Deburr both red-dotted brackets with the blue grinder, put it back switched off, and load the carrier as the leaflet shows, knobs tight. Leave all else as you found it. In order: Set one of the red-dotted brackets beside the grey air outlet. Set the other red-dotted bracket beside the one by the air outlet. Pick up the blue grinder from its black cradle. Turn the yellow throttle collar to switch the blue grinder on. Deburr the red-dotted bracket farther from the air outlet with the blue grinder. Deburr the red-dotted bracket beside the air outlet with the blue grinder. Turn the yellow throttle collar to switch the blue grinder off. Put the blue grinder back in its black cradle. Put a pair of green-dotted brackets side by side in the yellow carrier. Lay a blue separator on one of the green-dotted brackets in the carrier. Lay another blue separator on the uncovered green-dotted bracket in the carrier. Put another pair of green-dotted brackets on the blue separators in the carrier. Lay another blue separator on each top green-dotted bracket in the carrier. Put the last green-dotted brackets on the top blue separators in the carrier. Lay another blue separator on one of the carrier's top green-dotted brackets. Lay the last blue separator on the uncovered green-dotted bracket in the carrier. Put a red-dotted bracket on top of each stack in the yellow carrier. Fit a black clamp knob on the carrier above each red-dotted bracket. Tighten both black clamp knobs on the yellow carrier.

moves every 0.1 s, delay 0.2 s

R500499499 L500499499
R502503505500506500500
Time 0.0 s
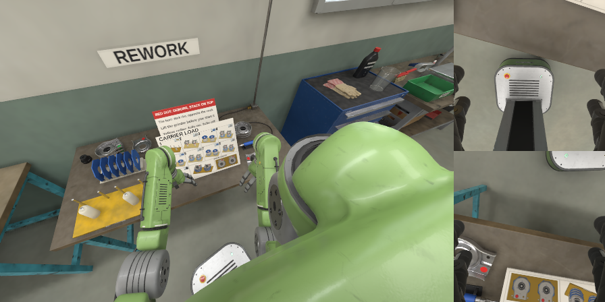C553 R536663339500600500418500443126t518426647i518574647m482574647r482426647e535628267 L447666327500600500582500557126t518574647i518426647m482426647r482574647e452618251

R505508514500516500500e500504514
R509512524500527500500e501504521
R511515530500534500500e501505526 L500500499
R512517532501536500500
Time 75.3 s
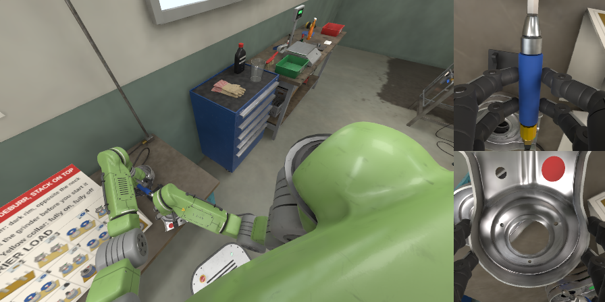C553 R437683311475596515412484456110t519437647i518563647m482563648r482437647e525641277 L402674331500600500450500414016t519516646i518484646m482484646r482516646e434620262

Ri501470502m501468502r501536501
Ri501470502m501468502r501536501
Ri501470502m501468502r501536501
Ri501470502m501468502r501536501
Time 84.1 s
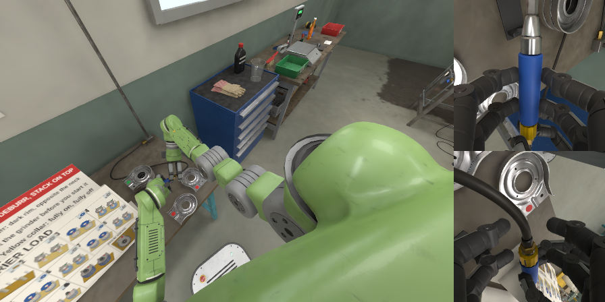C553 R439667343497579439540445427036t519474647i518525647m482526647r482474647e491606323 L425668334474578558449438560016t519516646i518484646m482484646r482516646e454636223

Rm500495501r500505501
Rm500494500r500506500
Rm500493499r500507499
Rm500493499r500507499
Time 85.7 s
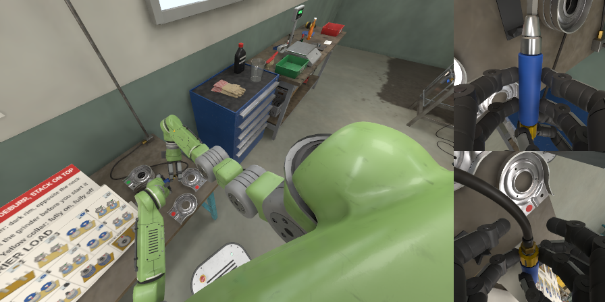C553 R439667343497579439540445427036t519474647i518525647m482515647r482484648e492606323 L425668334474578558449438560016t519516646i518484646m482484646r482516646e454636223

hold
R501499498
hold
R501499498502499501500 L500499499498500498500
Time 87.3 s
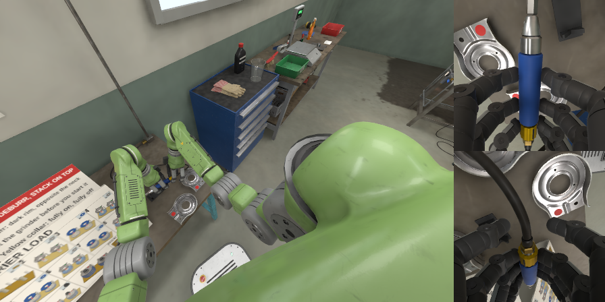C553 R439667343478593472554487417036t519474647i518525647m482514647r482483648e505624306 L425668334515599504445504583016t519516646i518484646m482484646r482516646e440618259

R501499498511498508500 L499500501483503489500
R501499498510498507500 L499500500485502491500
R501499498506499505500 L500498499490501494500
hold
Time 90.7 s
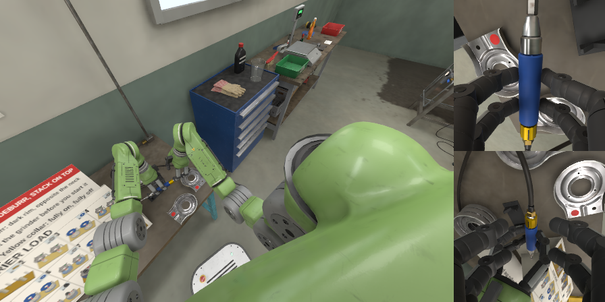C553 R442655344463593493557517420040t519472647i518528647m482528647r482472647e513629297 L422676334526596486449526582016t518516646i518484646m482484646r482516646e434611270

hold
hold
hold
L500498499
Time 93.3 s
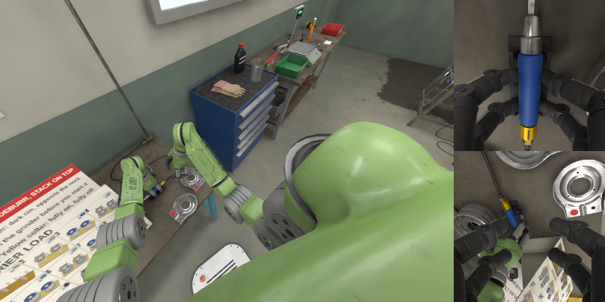C553 R442655344463593493557517420040t519472647i518528647m482528647r482472647e513629297 L403700341501600501421500561016t518516646i518484646m482484646r482516646e431617272

R530519527504493493500t500487500i500513500m500513500r500487500 L500497500t500501500i500500501m500500501r500500501
R535523532504492492500t500484500i500517500m500516500r500483500 L500494500t500501500i500499500m500499500r500501500
R538525534504492490500t500483500i500518500m500518500r500482500 L500480499t500502499i500499499m500500499r500502499
R539525535505491490500t500483499i500518499m500518499r500482499 L501463499t500502500i500499499m500499499r500502499
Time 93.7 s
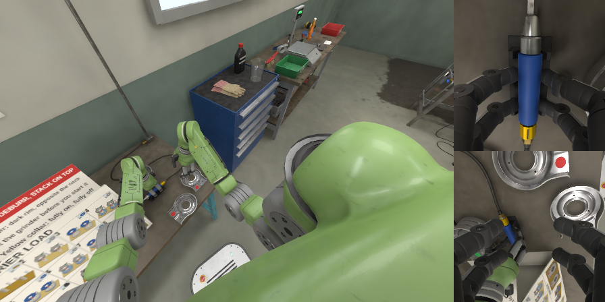C553 R452661353471595494564515425060t519461647i518537647m482538647r482463647e515628300 L403700341501600501421500561020t518518646i518482647m482482647r482517647e432617272

R540525534505491490500t500483499i500518499m500518499r500482499 L501448498t500505501i500494500m500495500r500506500
R540525534504491490500t500484500i500518500m500518500r500482500 L501440498t500509501i500490500m500490500r500510500
R539525534504491490500t500483500i500517500m500517500r500483500 L501435498i500491500m500491500
R536523533504492490500t500490501 L501433498t500505500
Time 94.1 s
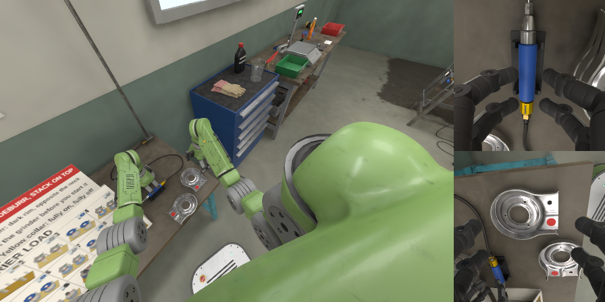C553 R468672368485599496575509435105t519439646i518560647m482560647r482440647e517626306 L403683341500600502421499561028t518522646i518479647m482479646r482522646e433616268

R530519528503493491500t500495500 L500432499
R523515521503494493500e499498509 L500431499e495463511
R513508511e500498506 L501432499e497475507
L501435498
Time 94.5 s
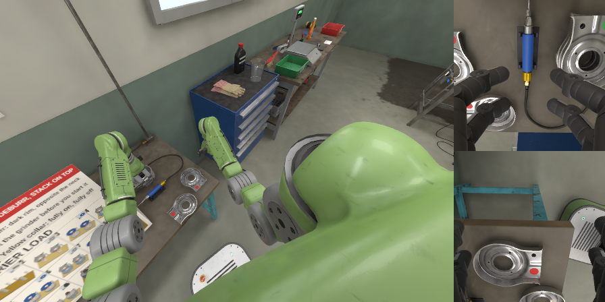C553 R481681380497600498582501443126t519426647i518574646m482574647r482426647e517625312 L402659341500600502421499561041t518528646i518471646m482472646r482528646e432610269

Rt500501500 L501444499
L500456498
L500475498
L500491498
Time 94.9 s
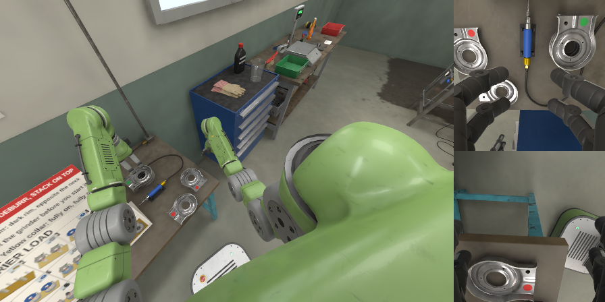C553 R485683383500600500584500445126t519426647i518574647m482574647r482426647e517625313 L403633341500600502421499561042t518529646i518471646m482471646r482528646e431598273

hold
hold
hold
hold
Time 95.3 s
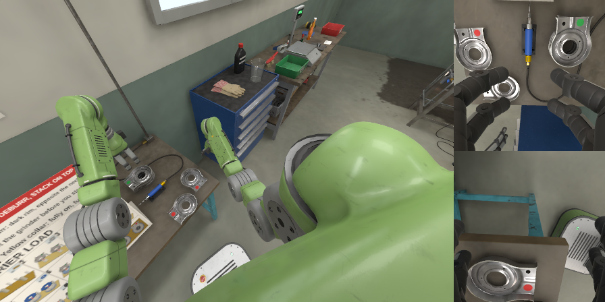C553 R485683383500600500584500445126t519426647i518574647m482574647r482426647e517625313 L403627341500600501421500561042t518529646i518471646m482471646r482528646e430592274

R500499499
L500499497
hold
hold
hold
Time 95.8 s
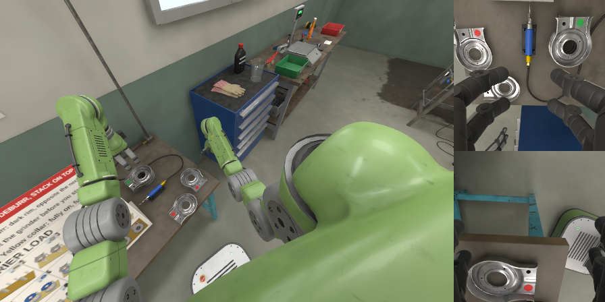C553 R485683383500600500584500445126t519426647i518574647m482574647r482426647e517625313 L403627341501600501421500561042t518529646i518471646m482471646r482528646e430592273

B500504500
B501515500
B502530500
B503539500
B503538501
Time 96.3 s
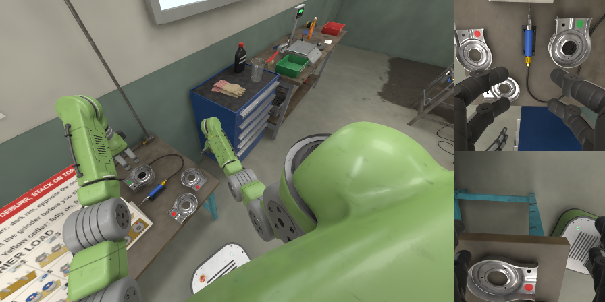C553 R483684382499600500584500445126t519426647i518574647m482574647r482426647e513625310 L402627340500600500421500561042t518529646i518471646m482471646r482528646e426592271

B502527501
B502513500
B504508499
B508513500
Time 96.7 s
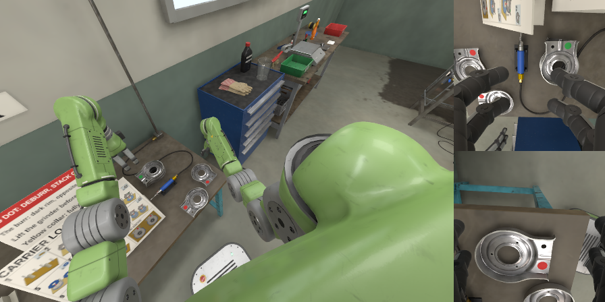C552 R486683384501600501584499445126t519426647i518574647m482574647r482426647e521625315 L404628342502600501421500561042t518529646i518471646m482471646r482528646e434592276

B512523500
B517533500
B522543500
B526551501
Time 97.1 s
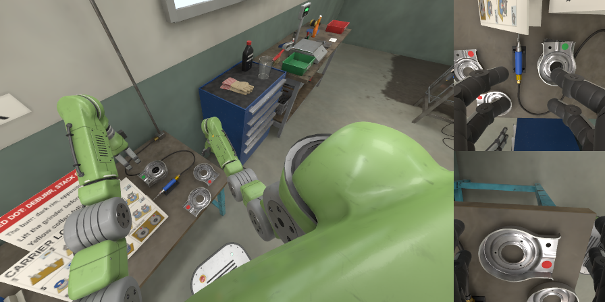C553 R482684382499600499584501445126t519426647i518574647m482574647r482426647e509625310 L401626340499600500421499561042t518529646i518471646m482471646r482528646e423592271

B528556501
B530559500
B532561499
L506498501 B532562500
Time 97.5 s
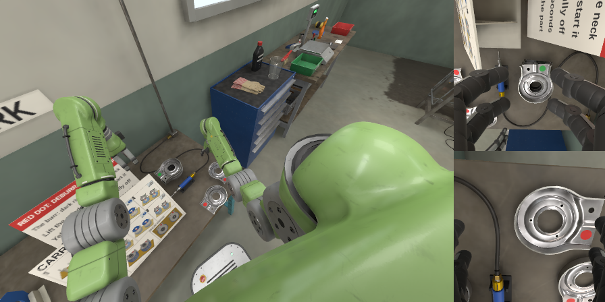C552 R485683383501600500584500445126t519426647i518574647m482574647r482426647e515625313 L402627341501600501421500561042t518529646i518471646m482471646r482528646e428592274

B531561500
B530558500
B529555500
B526551501
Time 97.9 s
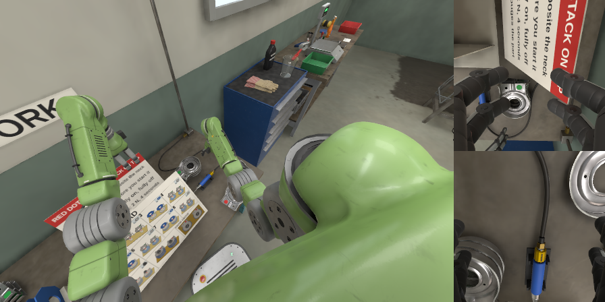C553 R484684383500600500584500445126t519426647i518574647m482574647r482426647e516625312 L403627341500600501421500561042t518529646i518471646m482471646r482528646e430592273

B522543501
B518535500
B513526500
B508516500
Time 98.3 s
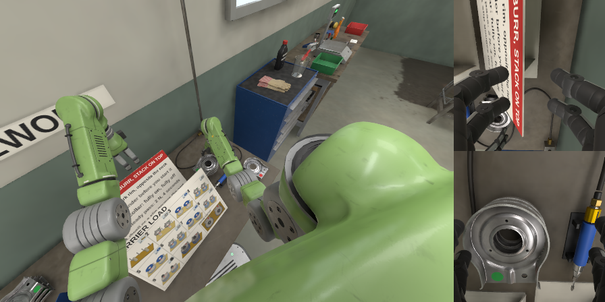C553 R486683383501600500584500445126t519426647i518574647m482574647r482426647e518625313 L403627341501600501421500561042t518529646i518471646m482471646r482528646e431592274

B504507500
hold
hold
hold
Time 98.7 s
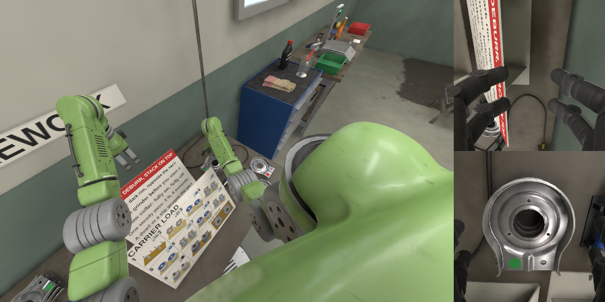C553 R486683383500600500584500445126t519426647i518574647m482574647r482426647e519625313 L404627341501600501421500561042t518529646i518471646m482471646r482528646e432592274

hold
hold
R497505497 L488498484501499501500t500503500i500497500m500497500r500503500
R498510496e499502500 L479497469501498502500t500509500i500491500m500491500r500509500e496498477
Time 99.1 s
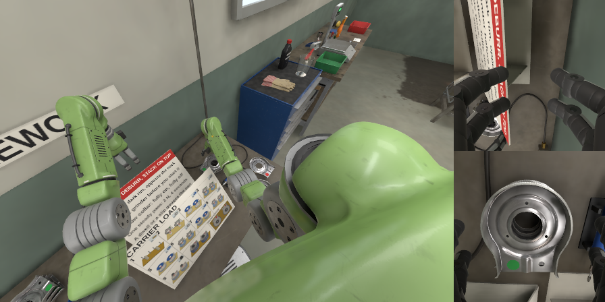C553 R484683383500600500584500445126t519426647i518574647m482574647r482426647e517625313 L402627341500600501421500561042t518529646i518471646m482471646r482528646e430592273

R499507496e499502500 L471496456502497502500t500514500i500486500m500486500r500514500e495494466
L467495449502496502500t500516500i500483500m500483500r500517500
Re499501502 L463495445502495503500t500517500i500482500m500482500r500518500e495494463
L462495446501496503500t500517500i500482500m500482500r500518500
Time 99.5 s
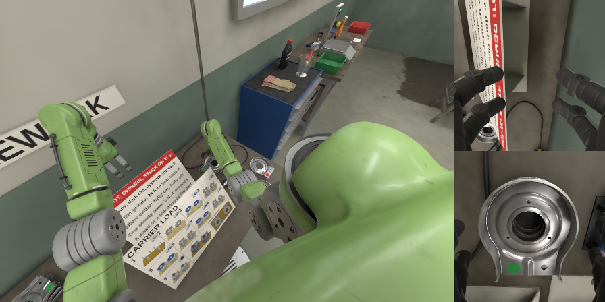C553 R484687382500600500584500445126t519426647i518574647m482574647r482426647e517627312 L393627328498600503419496558064t518540647i518461647m482461647r482539646e429592260

L462496446501496503500t500516500i500482500m500482500r500518500
R500500500 L461496446501496503500t500518500i500482500m500482500r500518500e492508473
Re499498501 L461497446501495503500i500485500m500485500r500515500e491513477
L462500446501495502500
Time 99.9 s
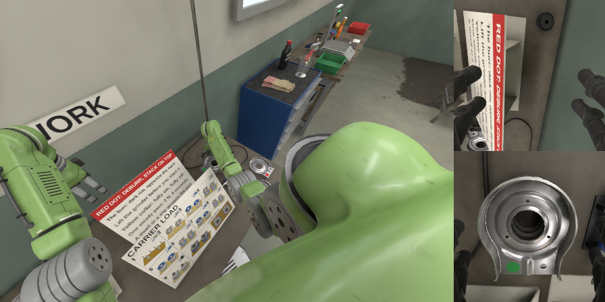C553 R484687383500600500584500445126t519426647i518574647m482574647r482426647e517627313 L379625309494600506416491554103t518559647i518441647m482441647r482559647e428592250

L463507447501496502500t500504500
L464517447500496501500
L467525451499496500500
L468533455499496499500
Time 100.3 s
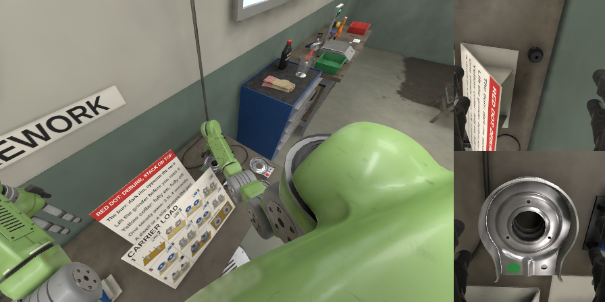C553 R484687383500600500584500445126t519426647i518574647m482574647r482426647e517627313 L361627285490599508413487547126t518574647i518425647m482426647r482574647e423598237

L470538458499497498500
L471541459498497498500
L471541459498497498500
L472541459498496499500
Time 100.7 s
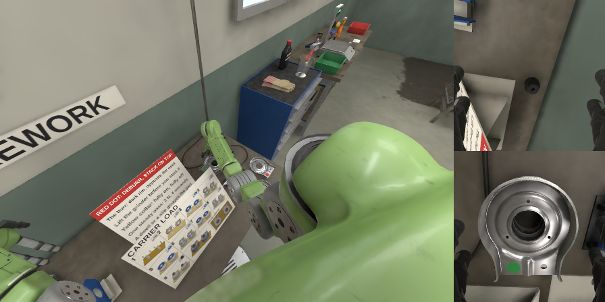C553 R484687383500600500584500445126t519426647i518574647m482574647r482426647e517627313 L348641266493599507410490543126t518575647i518426647m482426647r482574647e418606232

L472541459498496499500
L472542460498497499500
L471541460498497499500
L471541460498497499500
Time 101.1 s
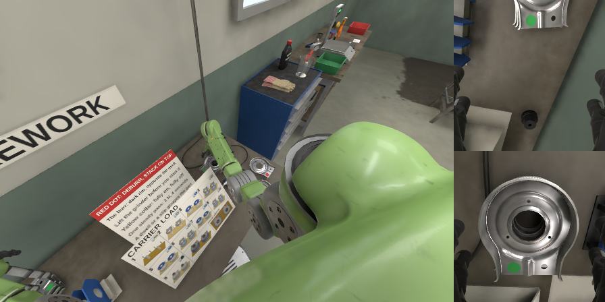C553 R484687383500600500584500445126t519426647i518574647m482574647r482426647e517627313 L335659249496600504408495539126t518575647i518426647m482426647r482574647e410611227

L472541461498497499500
L474541463498497499500
L479536470499497500500
L486530479499498501500
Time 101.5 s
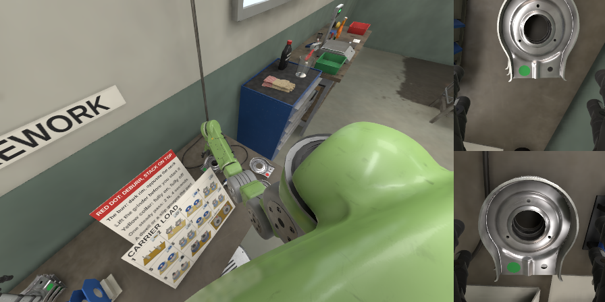C553 R484687383500600500584500445126t519426647i518574647m482574647r482426647e517627313 L325675235500600501407499536126t518575647i518426647m482426647r482574647e402611223

L493517489499499501500
L499505497
hold
hold
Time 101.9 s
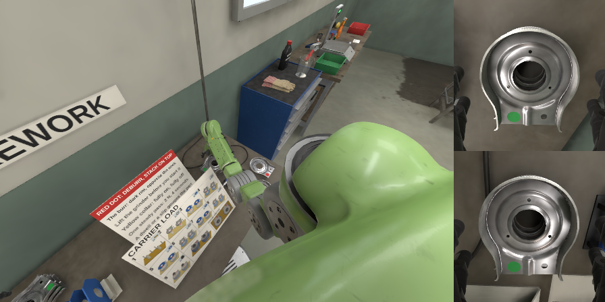C552 R484687383500600500584500445126t519426647i518574647m482574647r482426647e518627313 L318688225501600500406501533126t518575647i518426647m482426647r482574647e393610220

hold
hold
L501500500
L501500501
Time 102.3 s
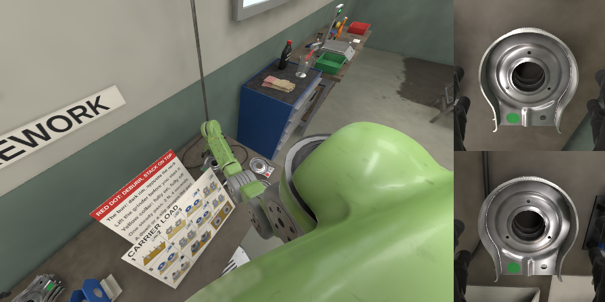C553 R484687383500600500584500445126t519426647i518574647m482574647r482426647e517627313 L318687225500600500406501533126t518575647i518426647m482426647r482574647e393610220

hold
hold
hold
R502507501500502500500t500505500i500495500m500495500r500505500 L503504500t501494500i500505500m500505500r500495500
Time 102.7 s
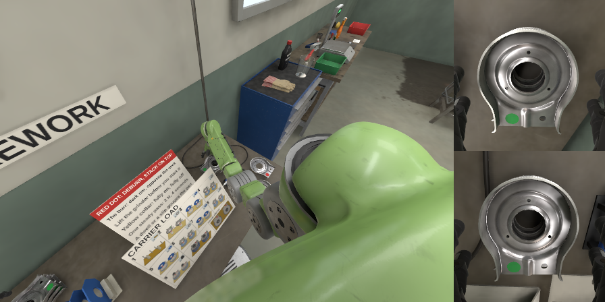C553 R484687383500600500584500445126t519426647i518574647m482574647r482426647e517627313 L318688226501600500406501533126t518575647i518426647m482426647r482574647e393610220

R502513502500503500500 L503510499
R502515502t500504500i500495500r500504500 L503513499
R502513501t500503500i500496500m500497500r500504500 L501511500t500497499i500503499m500503499r500496499
R502509500t500503500i500496500m500496500r500504500 L501507500t500497500i500503500m500504500r500496500
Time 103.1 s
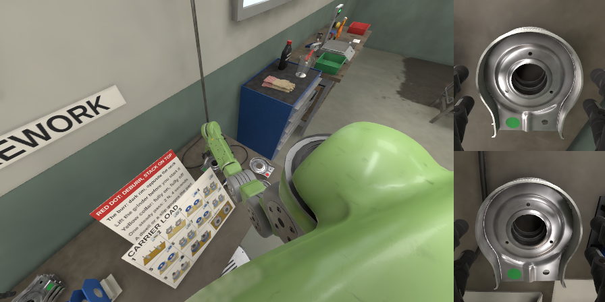C552 R484692384500600500582500443121t519431647i518569647m482569647r482431647e517627314 L318692225501600500406501533122t519569647i518431647m482431647r482569647e393611220

R502504500t500503500i500496500r500504500 L501503500t500497500i500504500m500504500r500496500
Rt500502499i500496499m500497499r500504499 L502501499t500497500i500504500m500504500r500495500
Rt500502500i500496500m500502500r500499500 Lt500497500m500499500
R501500499t500503500i500501500 Lt500497500i500499500r500501500
